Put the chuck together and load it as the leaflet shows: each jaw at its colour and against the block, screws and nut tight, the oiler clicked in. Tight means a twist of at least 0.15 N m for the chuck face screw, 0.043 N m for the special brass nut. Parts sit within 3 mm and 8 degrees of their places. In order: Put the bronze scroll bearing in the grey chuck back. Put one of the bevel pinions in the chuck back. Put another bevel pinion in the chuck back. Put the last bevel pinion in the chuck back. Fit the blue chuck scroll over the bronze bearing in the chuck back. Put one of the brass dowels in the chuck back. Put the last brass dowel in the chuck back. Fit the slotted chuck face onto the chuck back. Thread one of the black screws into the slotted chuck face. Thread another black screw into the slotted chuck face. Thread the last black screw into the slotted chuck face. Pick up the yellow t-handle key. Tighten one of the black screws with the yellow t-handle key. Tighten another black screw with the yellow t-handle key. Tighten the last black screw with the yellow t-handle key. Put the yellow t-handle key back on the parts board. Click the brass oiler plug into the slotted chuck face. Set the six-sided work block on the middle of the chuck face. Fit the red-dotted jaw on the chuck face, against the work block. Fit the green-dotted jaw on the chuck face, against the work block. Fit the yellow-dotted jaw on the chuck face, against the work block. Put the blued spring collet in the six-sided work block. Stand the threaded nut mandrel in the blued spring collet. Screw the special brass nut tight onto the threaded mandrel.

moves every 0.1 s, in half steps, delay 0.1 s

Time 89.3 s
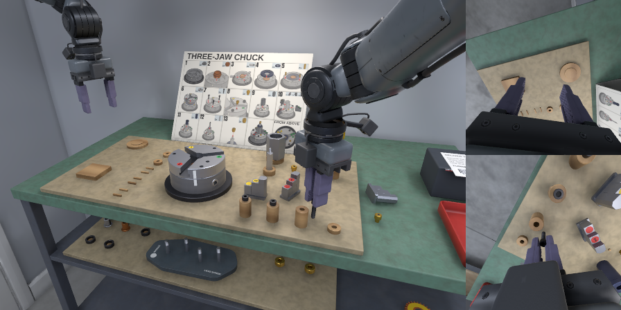C526 R534581372500600500455500589012e540483296 L404556451500600500569500573062e344460418

R494462506500492500500e486500490
R479458520500470500500e494506506
R464458536500446500500e504514528
R450458551500426500500e503524550
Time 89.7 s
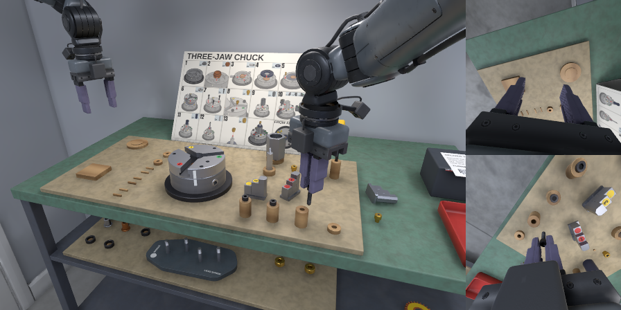C526 R531573375500600500441500581012e538483295 L404556451500600500569500573062e344460418

R438458560500412500500e490534569
R433460564498408501500e471540580
R430464565498410501500e439540581
R425470564500414500500e408536570
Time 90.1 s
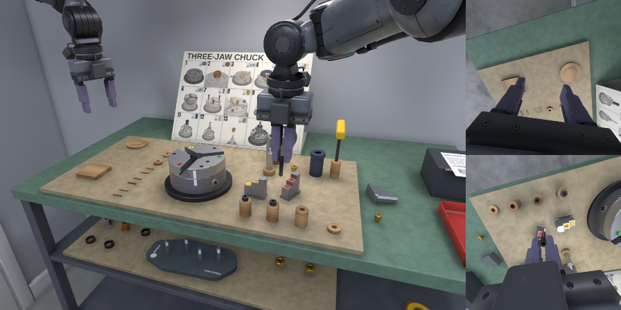C526 R516563390500600500402500519012e533491313 L405556451500600500569500573062e344459418

R422476561500416500500e400528560
R422480561500414500500e425516558
R423486563500414500500e457508559
R425496564500414500500e485506573
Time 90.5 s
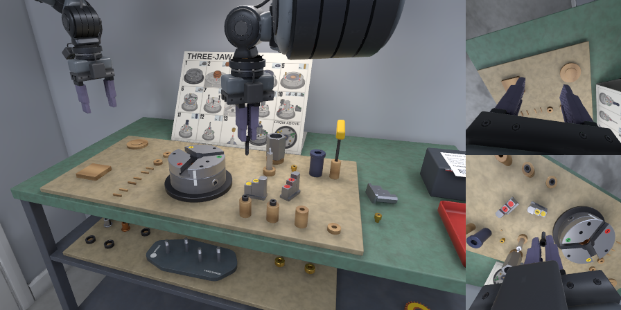C526 R499559404500600500411500455012e516496327 L404556451500600500569500573062e344460418

R426504562500414500500e502504584
R437508556500426500500e511500579
R451508542500442500500
R474504522501468502500
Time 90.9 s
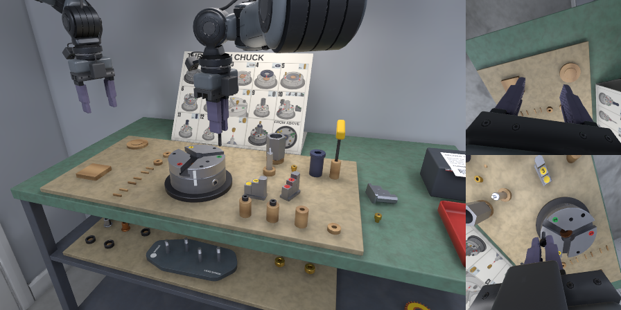C526 R485560416501600500449500414012e518496344 L404556451500600500569500573062e344459418

R494502506501490502500
hold
R500500500
hold
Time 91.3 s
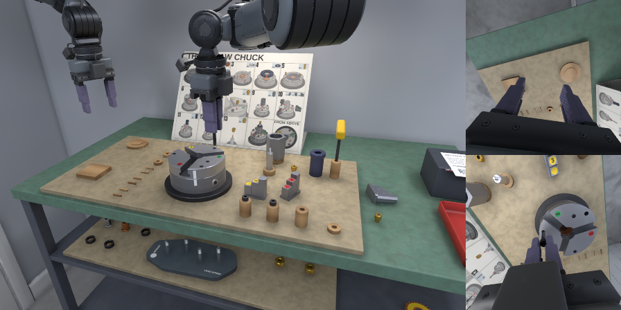C526 R484560417500600500453500412012e518496346 L405556451500600500569500573062e344460418

hold
R500504500
R499510503
R499510503
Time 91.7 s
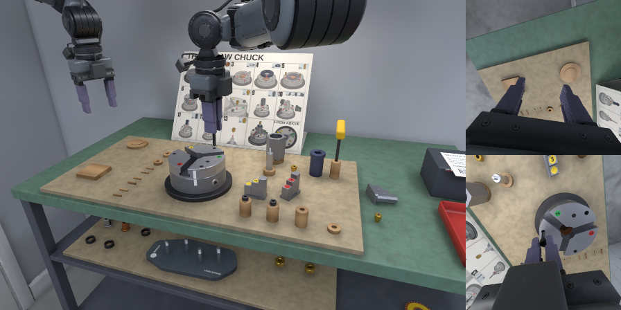C526 R484561417500600500453500412012e519495346 L404556451500600500569500573062e344459418

R501508502
R500506500
R500506500
hold
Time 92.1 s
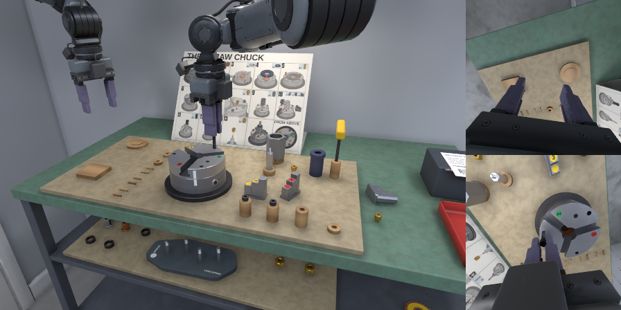C526 R484563417500600500453500412012e522495348 L404556451500600500569500573062e344459418

hold
hold
R500516500
R500530500e539492527
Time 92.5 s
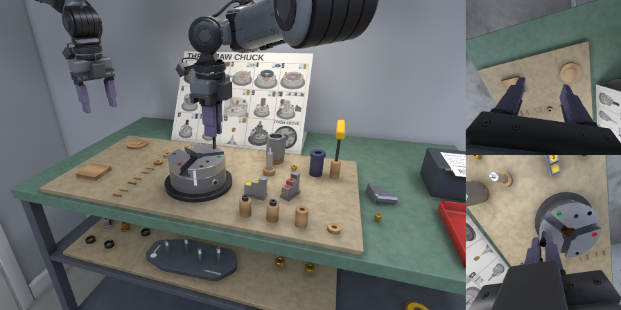C526 R483565417500600500453500412012e524495349 L404556451500600500569500573062e344459418

R500530500e540490528
R500524500e528492520
R500514500e517496511
hold
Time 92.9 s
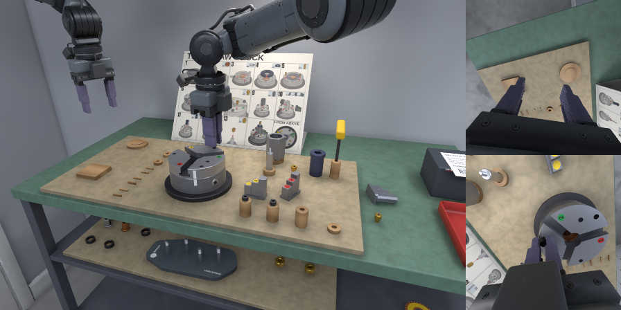C526 R483570417500600500453500412013e530493353 L404556451500600500569500573062e344459418

R503500501
hold
R503500501500504500500
R503500501500528500500
R501500502500556500500
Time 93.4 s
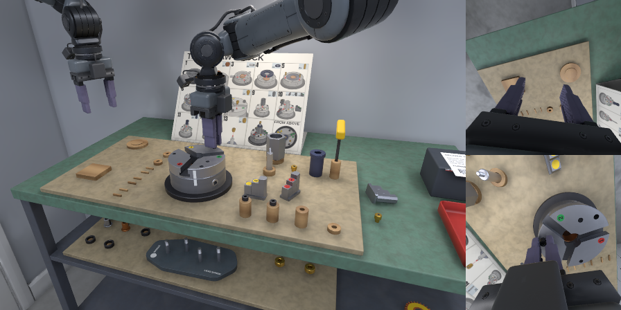C526 R483570417500600500445500416012e530494352 L404556451500600500569500573062e344460418

R500500500500582500500
R500500500500600500500e471510453
R500500500500608500500
R499500498500612500500
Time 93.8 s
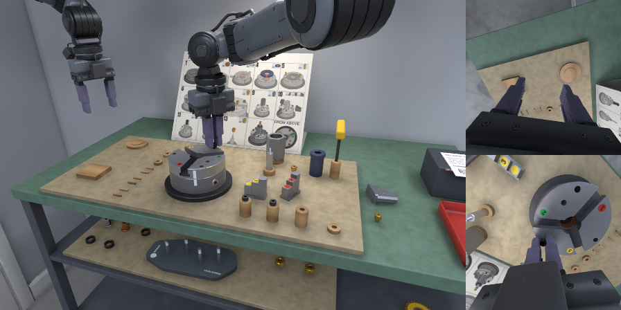C526 R484570417500600500404500473012e525495344 L405556451500600500569500573062e344460418

R499500498498612501500
R499500498498612501500
R497500499500612500500
R497500499500612500500
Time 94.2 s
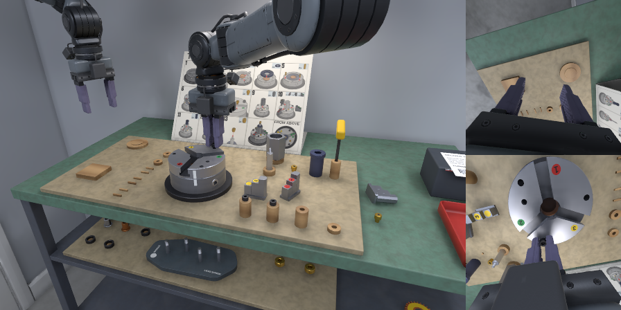C526 R484570417501600500417500555012e521496338 L405556451500600500569500573062e344460418

R497500497501612502500
R495500498501610502500
R496500499501610502500
R496500499501612502500
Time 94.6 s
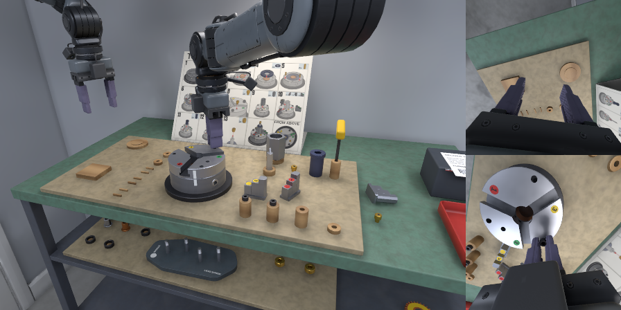C526 R484570417501600500476500597012e518496335 L405556451500600500569500573062e344460418

R494500500501612502500
R494500500501612502500e466500499
R494500502501612502500
R494500502501612502500
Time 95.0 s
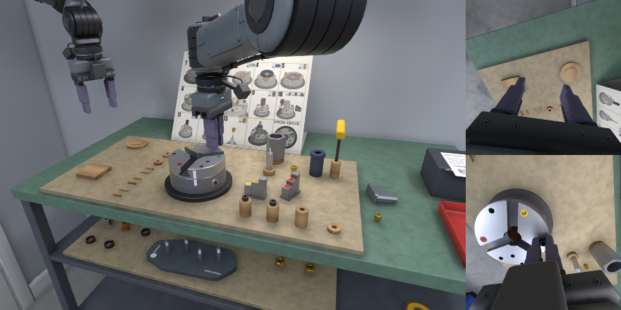C526 R484570416501600500566500575012e512496334 L404556451500600500569500573062e344460418

R494500502501612502500
R495500504501612502500
R495500504501612502500
R497500503503612501500
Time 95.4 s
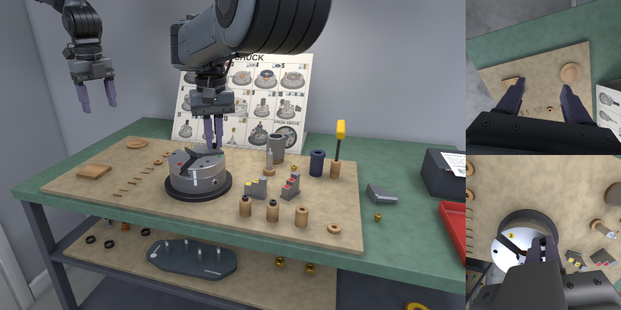C526 R484570416500600499600500499012e504495336 L404556451500600500569500573062e344460418

R497500503502610499500e454490508
R497500503500610500500e479494505
R499500504501612502500e494498500
R499500504500612500500e496500499
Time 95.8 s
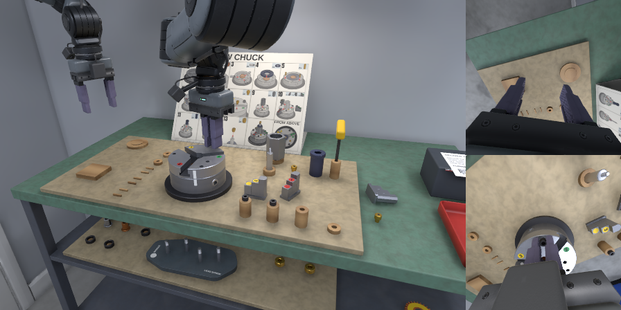C526 R483570416500600499565500424012e498494337 L404556451500600500569500573062e344459418

R499500503502612499500e498500501
R501500502502612499500e501502497
R501500502500612500500e500500500
R501500502500612500500e500500500
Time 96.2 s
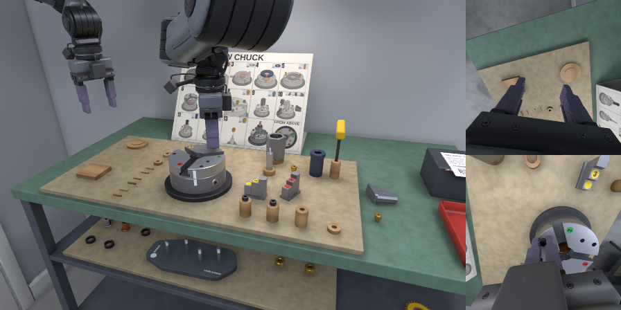C526 R483570417500600500485500401012e498494338 L404556451500600500569500573062e344460418

R501500502500612500500e504500499
R502500499500610500500e499500498
R502500499500612500500e499500498
R501500497500612500500e502500499
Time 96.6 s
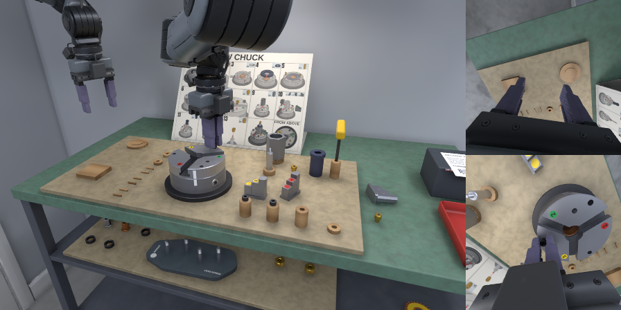C526 R483570417500600500422500437012e498494338 L404556451500600500569500573062e344459418

R499500498500610500500e500500500
R499500498500608500500e503500501
R499500496500590500500e501500502
R499500496498568501500e499500503
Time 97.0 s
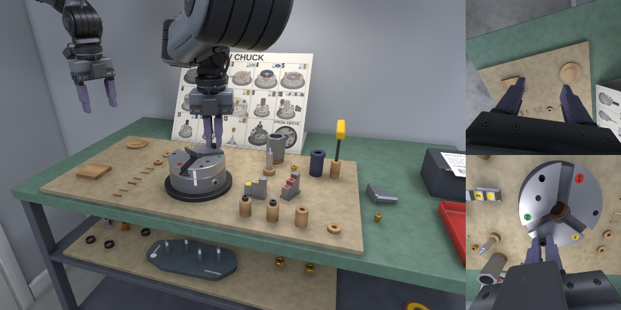C526 R484570417500600501402500521012e498494337 L405556451500600500569500573062e344460418

R497500497498538501500
R497500497
hold
L500500500
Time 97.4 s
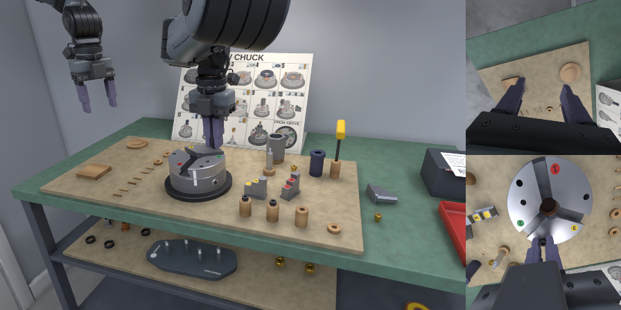C526 R484570417500600500407500538012e497494338 L405556451500600500569500573062e344460418

R497500497500500500510
R497500497500500500509
R497500497498498501500
hold
hold
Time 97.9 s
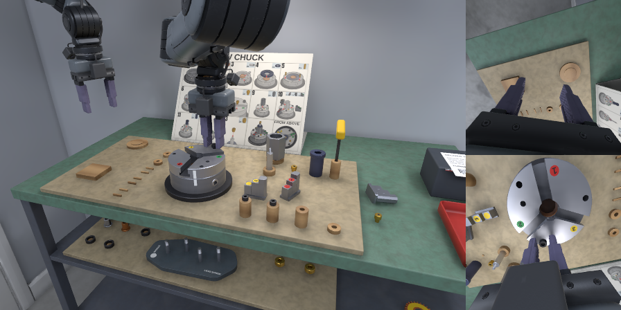C526 R484570417500600500407500538022e497494338 L405556451500600500569500573062e344460418

hold
R500500500500492500500
R500500500500458500500e511502496
R501500502500418500500
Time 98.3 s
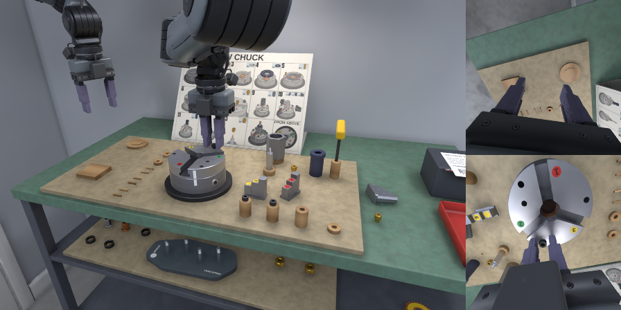C526 R484570417500600500403500524021e499494338 L405556451500600500569500573062e344460418

R501500502500396500500
R500500500500388500500
R500498500501386502500
R500500500501386502500
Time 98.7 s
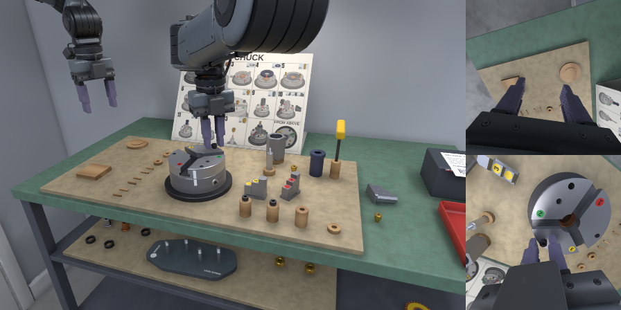C526 R484570417501600500411500454021e506496336 L405556451500600500569500573062e344460418

R500500500500386500500
R500500500500386500500
R500500500501386502500
R499500498499388503500
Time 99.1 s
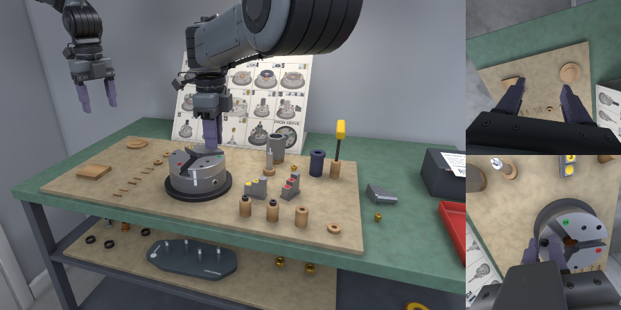C526 R484570417501600500491500400021e514496334 L405556451500600500569500573062e344460418

R500500500498388501500
R501500502500386500500
R500500500501386502500e521500512
R498500501501386502500
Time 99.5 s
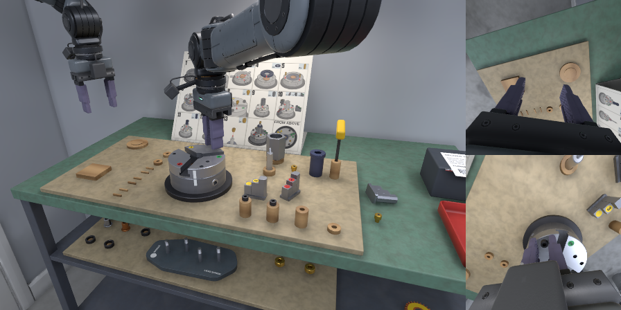C526 R483570417500600500571500429021e519496336 L404556451500600500569500573062e344460418

R501500502500386500500
R500500500498386501500
R499500498498386501500
R500500500500386500500
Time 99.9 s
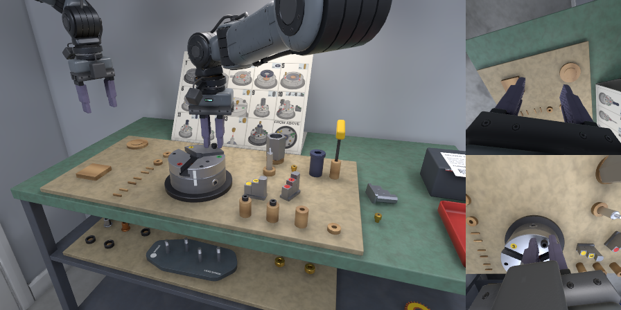C526 R484570417500600500600500510021e523496341 L405556451500600500569500573062e344460418

R500500500500386500500
R500500500498388501500e525490548
R498500501498388501500
R501500502500386500500
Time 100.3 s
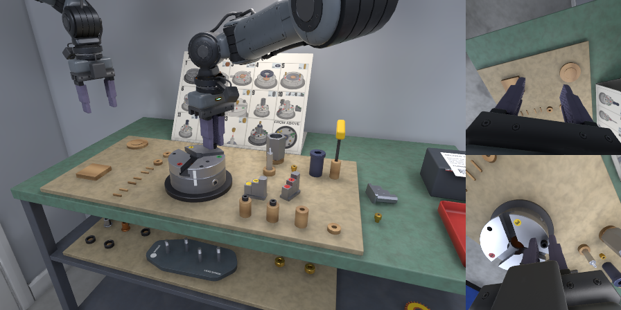C526 R483570417500600500556500583021e529494351 L405556451500600500569500573062e344459418

R500500500500386500500
R500500500500386500500
R500500500498386501500
R500500500497386499500
